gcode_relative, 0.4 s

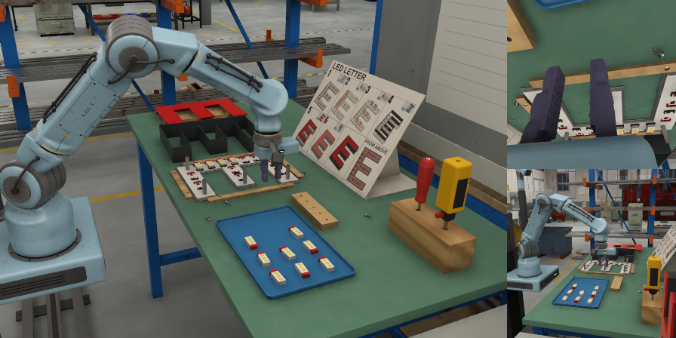R 586 -141 87, 0 -1 -100, -100 -4 0, 25. Base. Camera 124 -1144 622, 35 83 -42, 92 -39 1

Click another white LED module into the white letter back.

G91 G1 X-1.9 Y-91.1 Z-3.6 A0.1 B0.0 C0.5 S24.7
